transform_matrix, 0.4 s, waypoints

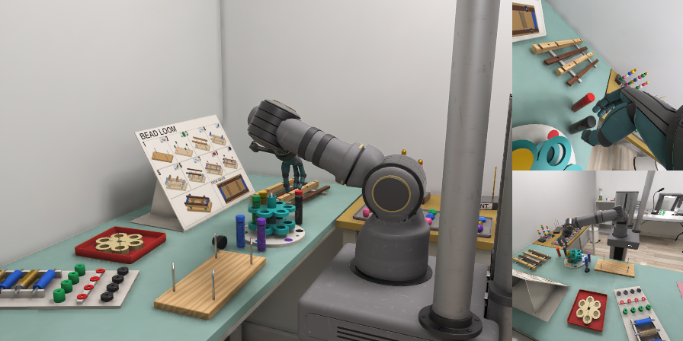R 421 -403 118, 1 0 -100, -19 -98 -1, 35, tips 12 15 104, 17 63 105, 3 64 105. Base. Camera -102 894 501, 43 -87 -23, -90 -44 -1
matrix: 0.982 -0.188 0.006 0.421 -0.188 -0.982 0.004 -0.403 0.005 -0.005 -1.000 0.118; gripper: 0.035; thumb: 0.012 0.015 0.104; index: 0.017 0.063 0.105; middle: 0.003 0.064 0.105
base: 0.000 0.000 0.000

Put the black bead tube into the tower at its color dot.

matrix: 0.991 -0.136 0.001 0.409 -0.136 -0.991 -0.003 -0.419 0.001 0.003 -1.000 0.110
